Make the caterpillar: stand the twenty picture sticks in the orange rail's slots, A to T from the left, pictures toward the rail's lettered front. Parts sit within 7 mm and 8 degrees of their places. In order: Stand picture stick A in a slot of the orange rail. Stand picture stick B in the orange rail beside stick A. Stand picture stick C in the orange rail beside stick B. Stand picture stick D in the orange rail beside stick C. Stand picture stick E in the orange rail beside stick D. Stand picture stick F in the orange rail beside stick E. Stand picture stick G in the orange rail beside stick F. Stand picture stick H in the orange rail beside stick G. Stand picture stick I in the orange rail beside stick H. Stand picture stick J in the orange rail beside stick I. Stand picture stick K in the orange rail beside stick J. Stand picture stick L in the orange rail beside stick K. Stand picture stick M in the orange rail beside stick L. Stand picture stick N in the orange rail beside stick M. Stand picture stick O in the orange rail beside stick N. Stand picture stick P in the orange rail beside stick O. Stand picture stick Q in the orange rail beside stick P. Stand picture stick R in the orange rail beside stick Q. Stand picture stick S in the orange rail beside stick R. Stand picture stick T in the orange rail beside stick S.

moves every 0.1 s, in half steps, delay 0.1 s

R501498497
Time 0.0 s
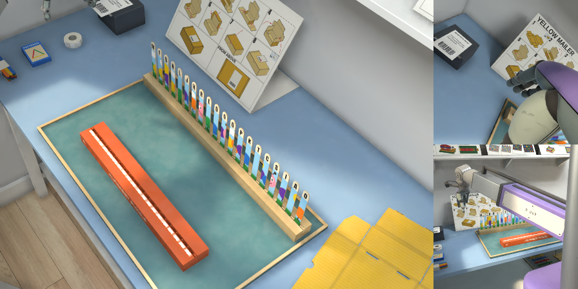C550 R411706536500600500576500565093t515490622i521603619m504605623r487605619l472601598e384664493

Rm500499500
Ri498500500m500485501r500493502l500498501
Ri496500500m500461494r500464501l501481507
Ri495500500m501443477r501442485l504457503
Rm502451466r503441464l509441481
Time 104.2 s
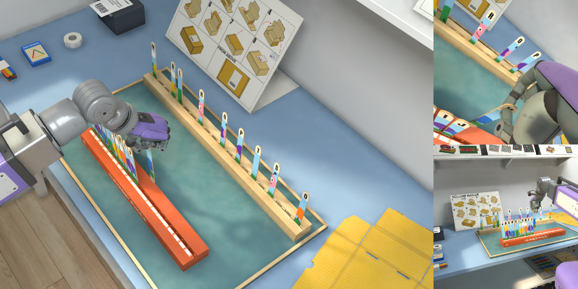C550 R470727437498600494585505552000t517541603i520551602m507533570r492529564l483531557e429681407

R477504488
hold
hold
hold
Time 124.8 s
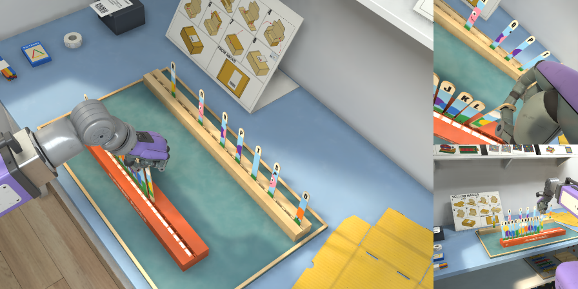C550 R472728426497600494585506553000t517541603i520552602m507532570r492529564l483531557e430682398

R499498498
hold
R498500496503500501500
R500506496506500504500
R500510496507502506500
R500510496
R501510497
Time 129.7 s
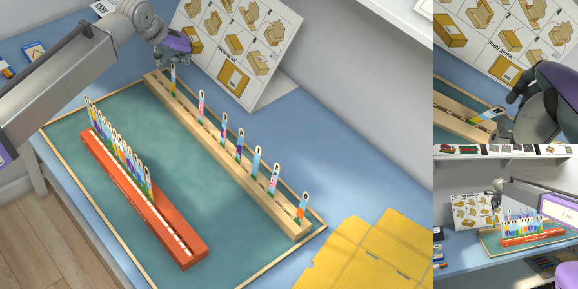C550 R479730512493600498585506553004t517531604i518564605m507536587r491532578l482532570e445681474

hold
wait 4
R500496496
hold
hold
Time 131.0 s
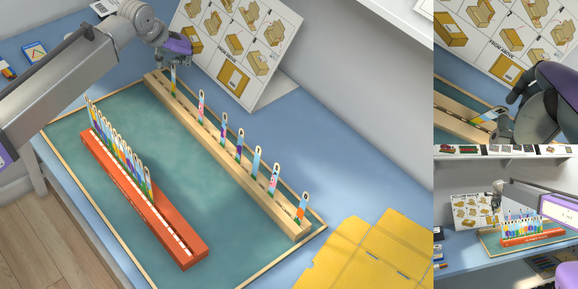C550 R480733512493600499585506553001t517533604i518562605m507536587r491532578l482532570e446684475

R499506498t500502500i500495499
Rt500502500i500495499
R499498498t500502500i501496499
Rt500503500i501497499
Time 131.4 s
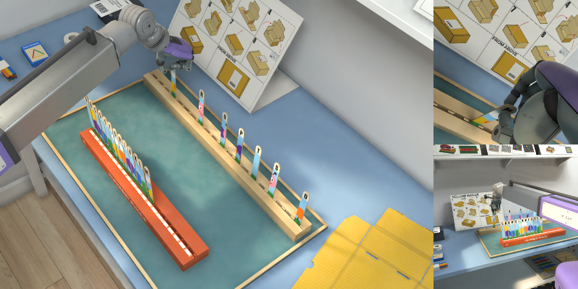C550 R480736513493600499585506553000t517537604i519556603m507536587r491532578l482532570e446687475

Rt500503499
Rt500504500
Rt501504496i501494496m500500498r500499498l501500499
Rt502510492i502489492m500498496r500499496l501500497
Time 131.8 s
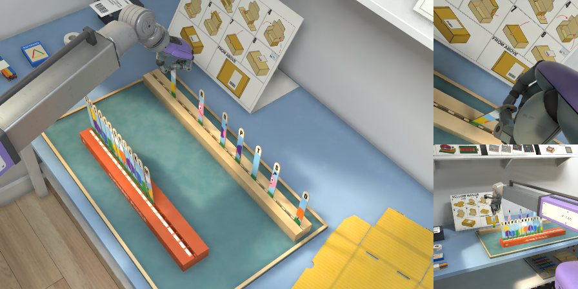C550 R480736513493600499585506553000t517540604i520554603m507536587r491532578l482532570e446687475

Rt502515488i503485488m500498496l502499496
R499488498t502515490i502487490m500498496r500499496l502499496
R500474496t502516490i503486490m500498496r500499496l502499496
R500458496m500498496r500499496l501499496
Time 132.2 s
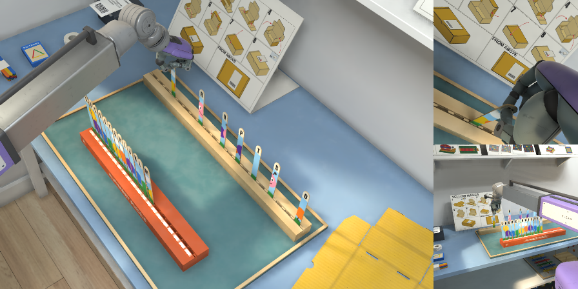C550 R480735513493600499585506553000t518540603i520551602m507534582r492530574l483531565e446686475

R498446494i503486489m500499496r500499496l501499496
R485446485m500499496r500499496
R465454465t503516488m500499496r500499496l500500498
R459472435498500501500m500499496r500499496l500501498
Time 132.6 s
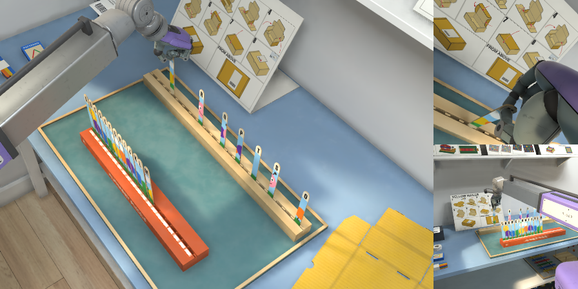C550 R478726511494600499585506553000t517540603i520551602m507532577r492529570l484530560e446679474

R472484405
R493494388m500500497r500500496l500501498
R505498380497500499500
R514500381
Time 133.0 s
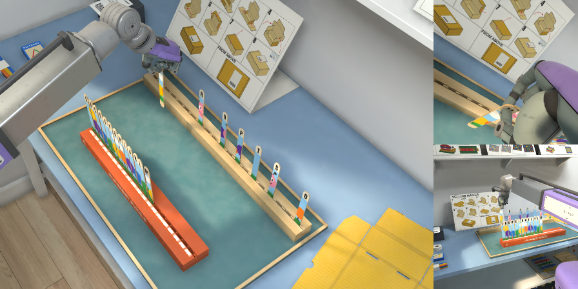C550 R474723493494600498585506553000t517540603i520551602m507531573r492528566l483531557e440676459

R515500380495500498500m500501498r500500497
R518500381
R520500380495500498500
R518502381
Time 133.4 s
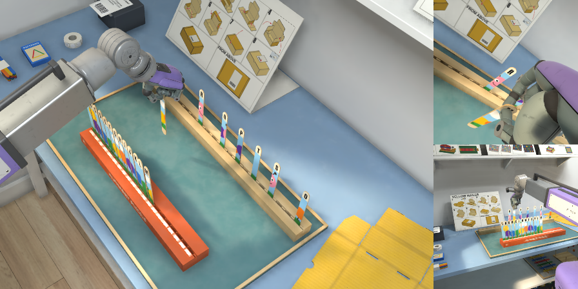C550 R477724470495600496585506553000t517540603i520551602m507532571r492528564l483531556e440677439

R516504382497500497500
R514504381
R512504381497502499500
R504506385
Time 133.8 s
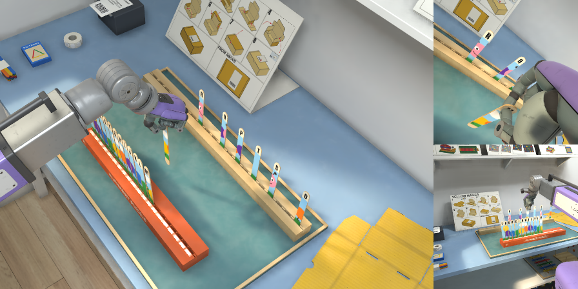C550 R480725447496600495585506553000t517540603i520551602m507532570r492528564l483531556e441678419

R497508392497500499500
R489508404
R482510423
R476508445
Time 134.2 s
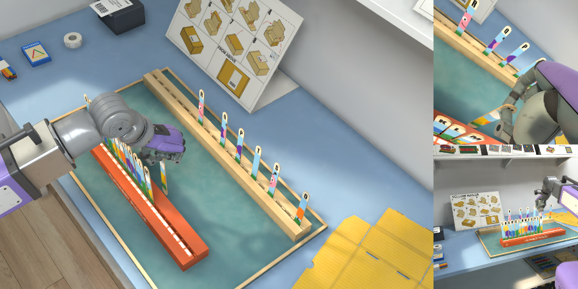C550 R479727428497600494585506552000t518540603i520551602m507532570r492528564l483531556e438680402

R476508465
R482504479
hold
hold
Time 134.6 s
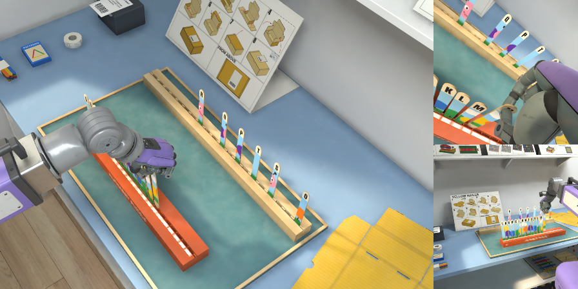C550 R475728421497600494585506552000t518540603i520551602m507532570r492528564l483531556e434682395

hold
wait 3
R497500499
hold
hold
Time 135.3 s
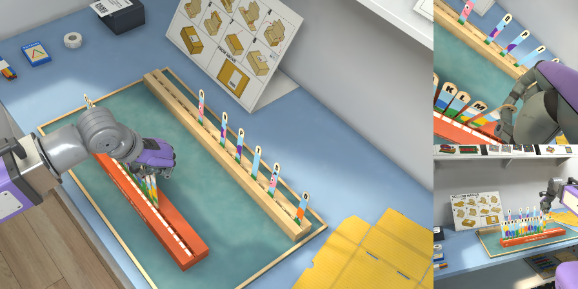C550 R475728421497600494585506552000t518540603i520551602m507532570r492528564l483531556e433682395

hold
R501500497
R502502499
R504508498502500499500
R504510498
R501512497
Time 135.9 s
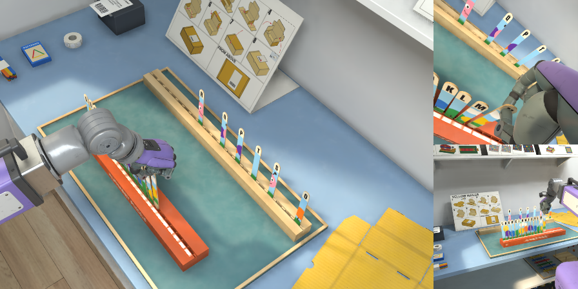C550 R475729421497600494585506552000t518540603i520551602m507532570r492528564l483531556e434683395

R499510498
R499512498
R499510498
R499510498
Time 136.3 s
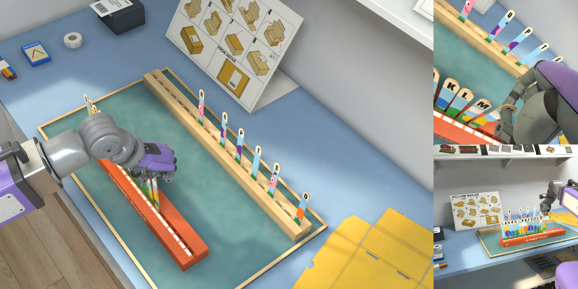C550 R475732421497600494585505552000t518540603i520551602m507532570r492528564l483531556e434685394

R499510498
R499512498
R499512498
R499512498
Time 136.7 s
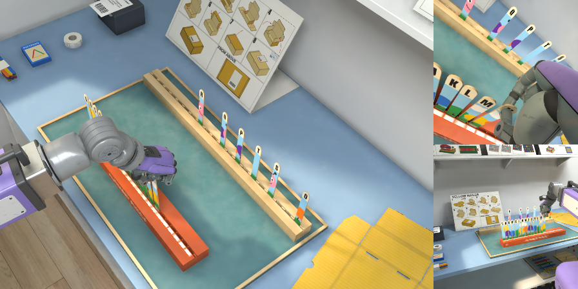C550 R475734421497600494585505552000t518540603i520551602m507532570r492528564l483531556e433687394

R499512498
R499508498
hold
hold
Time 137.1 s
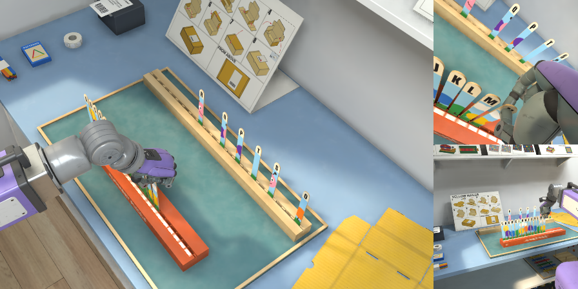C550 R475736421497600494585505552000t518540603i520551602m507532570r492528564l483531556e433689394

Rt502512493i502490492
R498502501t501504498i501497498r500500499
Rt500499500i500501500r500499500
Rr499500500
Rt500499500r500500499
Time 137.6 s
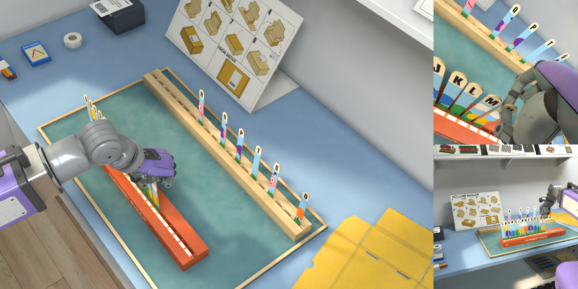C550 R475736422497600494585505552000t517539603i521552602m507532570r492528564l483531557e433689394

R501496497t500499500i500501501r500501500
R501484497t500496500i499503501
R501470497t499494499i498509502m500501506r500500503l500500502
R504454498t500491500i498512502m500502509r499501506l500500509
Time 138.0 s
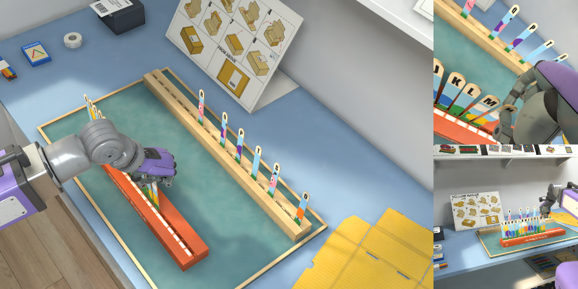C550 R475735422497600494585505552000t517536604i520555603m507533571r492529565l483531557e433688394

R514446498i499508501m500502507l500500506
R543456494503500501500t501498501m500503505l500501509
R572472490m500501503r500501503l500501506
R595488487t500502500m500501503r500501503l500501506
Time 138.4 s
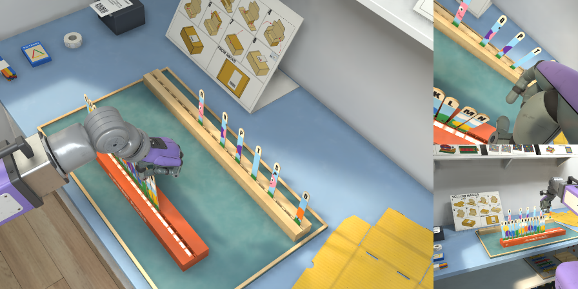C550 R480726421497600495585505552006t518529604i518565605m507535580r492530572l482531565e437681394

R606494487501500502500m499501503r500501503
R609498485m499501503r500501503
R612500486503500501500l500501502
R614500485504502500500m500500502
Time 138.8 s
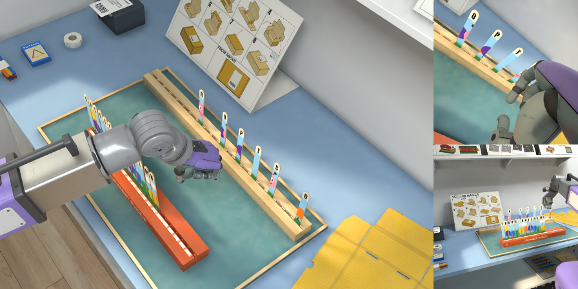C550 R501726419495600496585507553005t518531604i518565605m506536583r492531577l482532569e456679394

R612500486504502500500m500500502
R610500487503500501500
R609502485503500501500m500500502
R610502487
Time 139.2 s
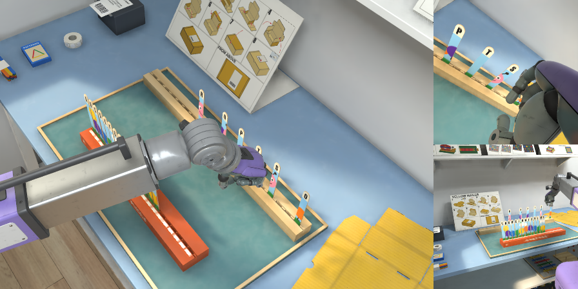C550 R522726416493600498585507553005t517531604i518565605m506536585r492532578l482532570e478679392

R611502484
R604504488502500499500
R593506488
R578508490
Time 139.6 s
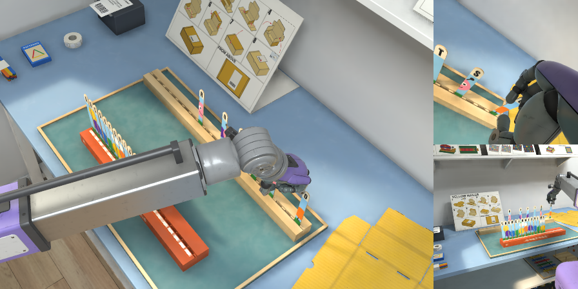C550 R544727414492600499585507553005t517531604i518565605m506536587r492532578l482532570e499679390

R564508492
R547508493
R530506494
R514502496
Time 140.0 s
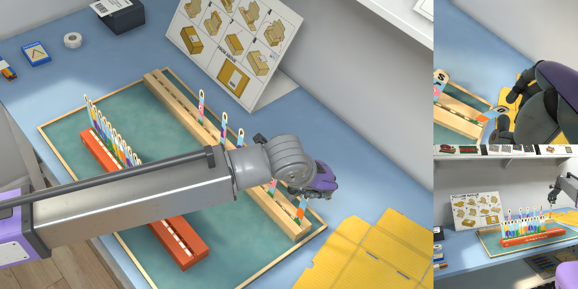C550 R556729412492600499585507553005t517531604i518565605m506536587r492532578l482532570e513680389

hold
hold
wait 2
R501518502t500501500i500499500
R504534505t500505500i500495499
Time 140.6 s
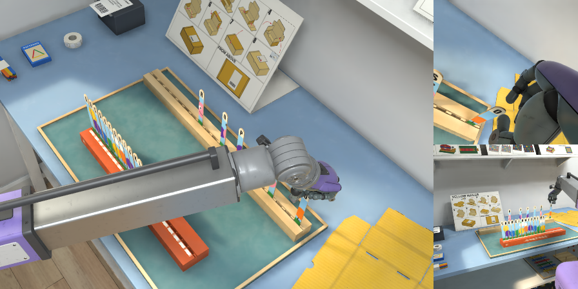C550 R557730412493600499585507553005t517531604i518565605m506536587r492532578l482532570e514681389

R504536505
R501522502i501495499
Ri501496499
Rt500501500i501496499
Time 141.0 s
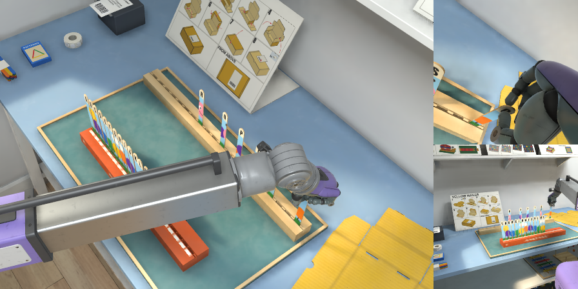C550 R558736413493600499585507553000t517535604i519560604m506536587r492532578l482532570e515686390

Rt500502500i500496499
R499498498t500503500i500496499
Rt500504500i500496499
hold
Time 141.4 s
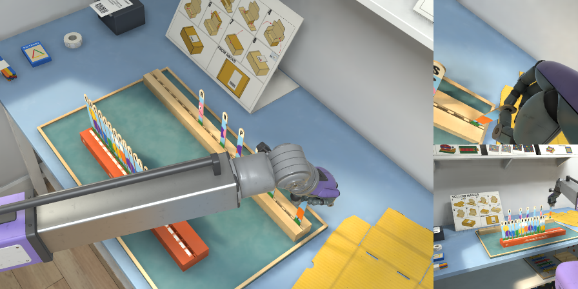C550 R557736413493600499585507553000t517538604i519555603m506536587r492532578l482532570e515687390

Rt500500499i500500501
Rt501505496i501495497m500500498r500499498l501500499
Rt502511492i503489492m500498496r500499496l501499496
R499490498t502515489i503486488m500498496l502499496
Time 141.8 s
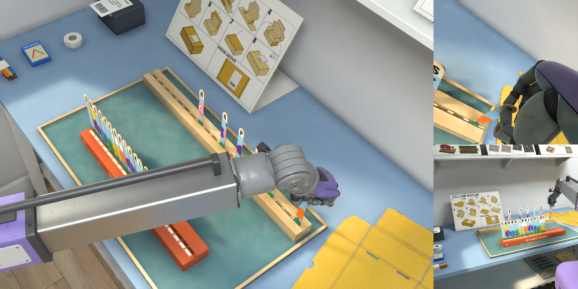C550 R557736413493600499585507553000t518540603i520553603m506536586r492531578l482532570e515687390

R499476498t502514491i503487490m500498496r500499496l502499496
R498458496t502516490i503486489m500498496r500499496l502500496
R498446496m500499496r500499496l501499496
R484446487m500499496r500499496l501499496
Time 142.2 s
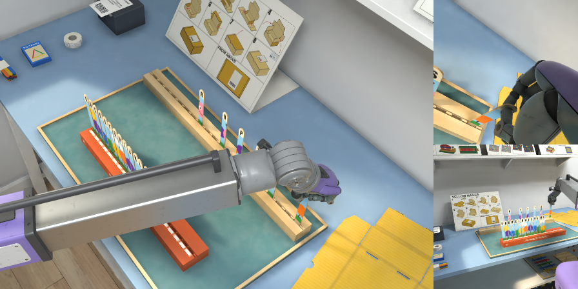C550 R558732413493600499585506553000t518541603i520552602m506533581r492530573l483531564e515683389

R462454473m501499496r500499496l500500496
R432470469m501499496r500499496
R404488481499500498500m500499496r500499496
R388496498m500500496r500500496l500501498
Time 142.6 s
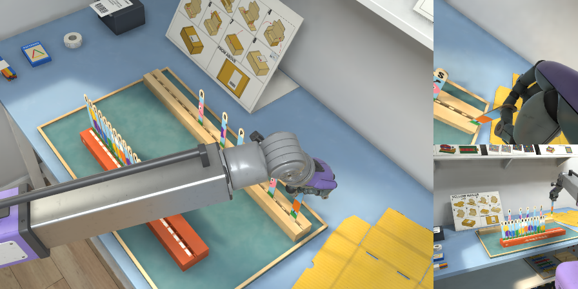C550 R551724409493600499585506552000t517541603i520552602m507532576r492529568l483530559e509676386

R384498513497500499500
R385500522496500500500
R385502526495500498500m500500498r500500497
R386502528
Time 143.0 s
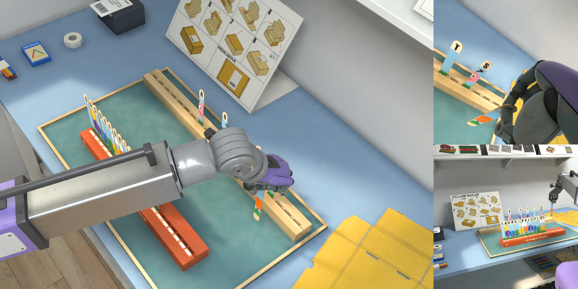C550 R530724411495600498585506552000t517541603i520551602m507532572r492529565l483531557e487677387

R385502526497498499500
R386504523497498499500
R385506522497500499500
R387508516
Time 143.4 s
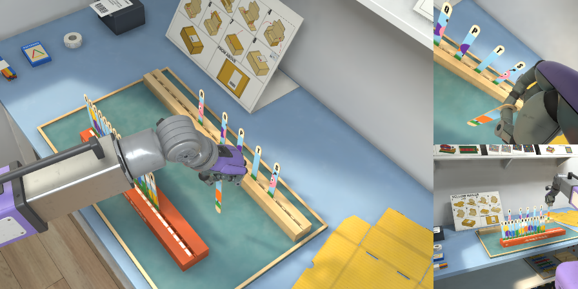C550 R508724416497600495585505553000t517541603i520551602m507532570r492529564l483531556e465678392

R395508509498500501500
R409510500
R425510493
R443510490
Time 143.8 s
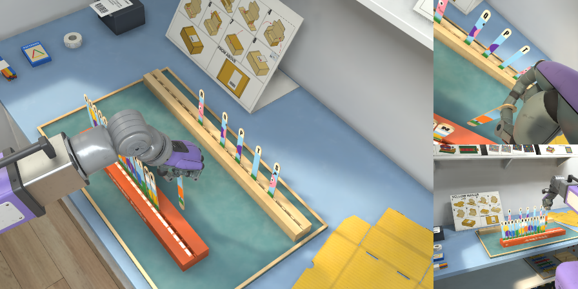C550 R487726419498600494585505552000t517541603i520552602m507532570r492529564l483531556e445680393

R459506487
R476504491
hold
hold
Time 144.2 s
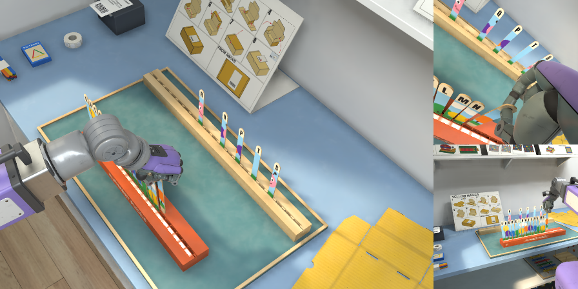C550 R478728417498600494585505552000t517541603i520552602m507532570r492529564l483531556e436682391

hold
R501500497
R500506496
R501510497497500499500
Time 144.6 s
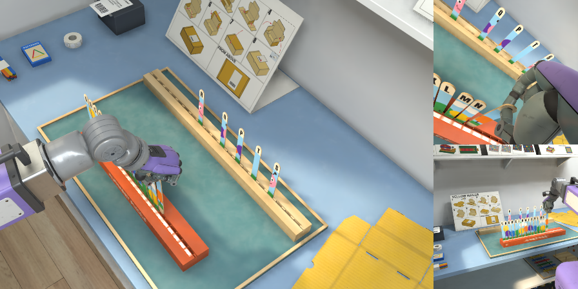C550 R478728417497600494585506552000t517541603i520552602m507532570r492529564l483531556e436682391

R501512497
R501510497
R499510498
R499510498
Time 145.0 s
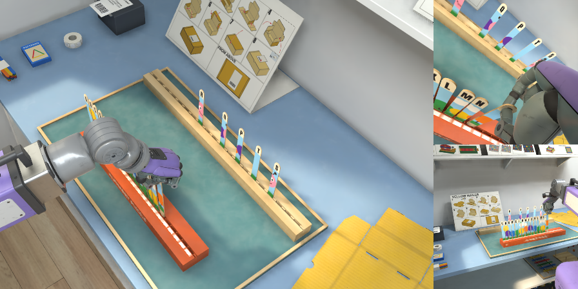C550 R479731417498600493585506552000t517541603i520552602m507532570r492529564l483531556e436684391

R499512498
R499512498
R499512498
R499512498
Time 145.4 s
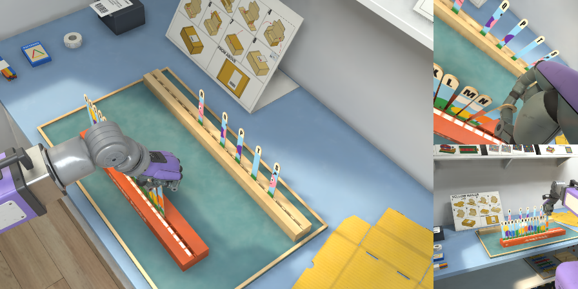C550 R479733417498600493585506552000t517541603i520552602m507532570r492529564l483531556e436686391

R499512498
R499510498
R499508498
R499506498
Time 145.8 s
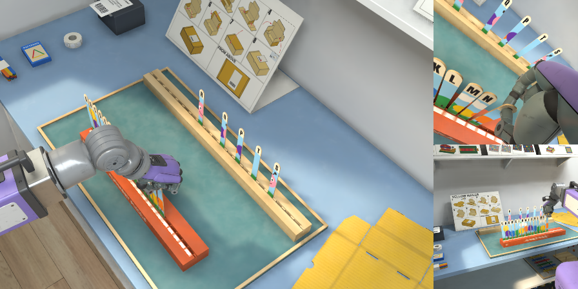C550 R478736417498600493585506552000t517541603i520552602m507532570r492529564l483531556e436688391

hold
hold
R500502500t502511493i502490492
R498502501t501503498i501497498r500500499
Rt500499500i500501500r500500501
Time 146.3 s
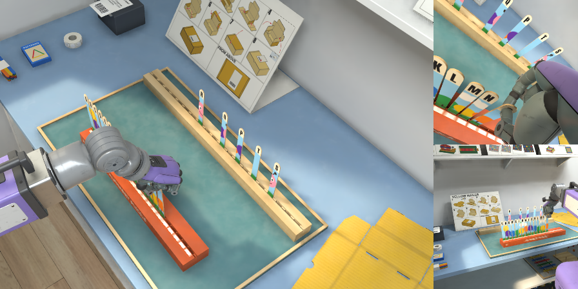C550 R478736417498600493585506552000t517541603i520552602m507532570r492529564l483531556e436688391

Rr499500500
Rt500499500r500500499
R499496498t500499500i500501500r500500499
R499484498t500496501i500503501
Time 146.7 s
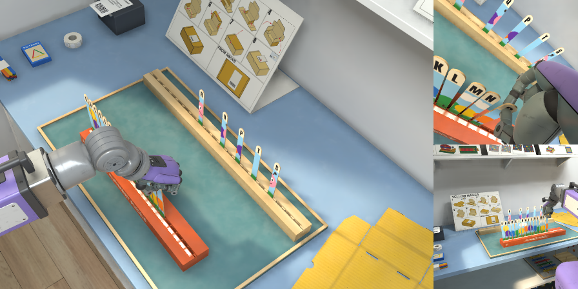C550 R478737417498600493585506552000t517539603i520553602m507532570r492529565l483531557e436689391

R500470500t499494498i498509502m500501506r500500503l500500502
R503454503t500491499i498511502m500502510l500500508
R510448509t500494501i498507502m499502511r499501508l500500510
R531456526503500501500t500498502m499501504l500500505
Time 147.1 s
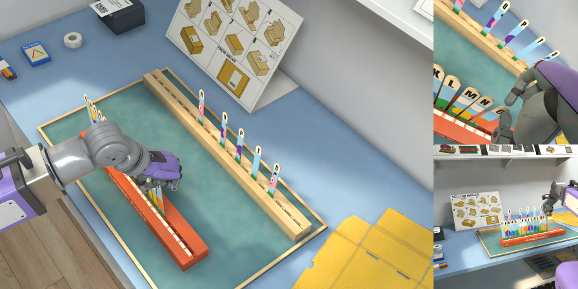C550 R478732417498600493585506552000t517532602i519562604m507533576r492529567l483531559e436685392

R552472545m500501503l500500505
R572486560503500503500t500501500m500501503r500501503l500500504
R580496568503500503500r500501503
R583500571505500502500m500501503r500501503l500501502
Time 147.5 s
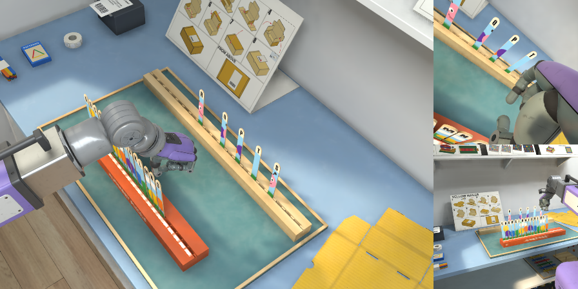C550 R487726425497600494585506552004t517530604i518565605m507534582r492530574l482531567e446679399

R581502572505500502500m500501503l500501502
R582502573505500502500m500501503l500501502
R581502572505500502500l500501502
R577504567505500502500m500501501
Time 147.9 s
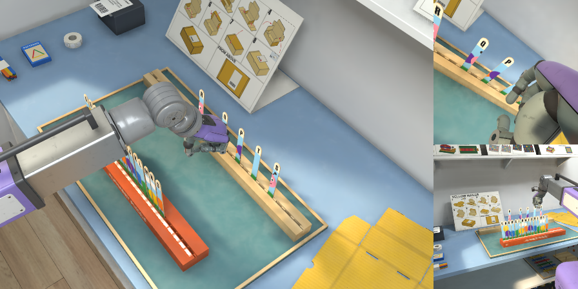C550 R503726439494600496585507552004t517531604i518565605m507535586r492531578l482532569e463679411

R570508561504500500500
R559510551
R548510540
R534510529
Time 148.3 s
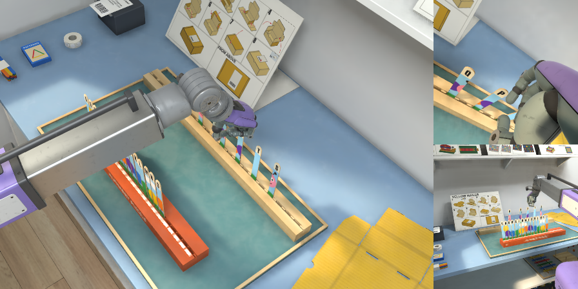C550 R517728451492600498585507553005t517531604i518565605m507536587r492531578l482532570e478680422

R521508519
R510504509
hold
hold
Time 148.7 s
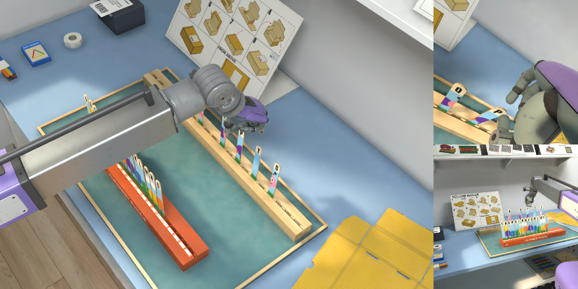C550 R523730456493600498585507553005t517531604i518565605m507536587r492531578l482532570e483681426

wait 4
R498496496
hold
hold
hold
R500518500t500503500i500496499
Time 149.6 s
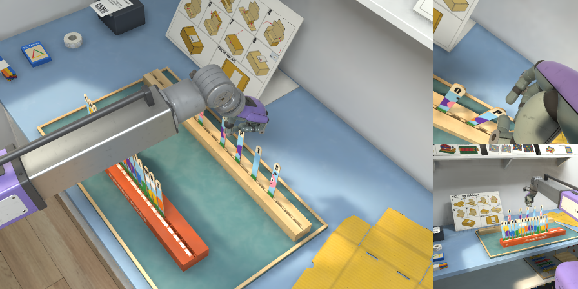C550 R523730456493600499585506553005t517531604i518565605m507536587r492531578l482532570e483681426

R503536501t500505501i501495499
R503534501t500504500i501495499
R502520499t500503500i501495499
Ri500495499
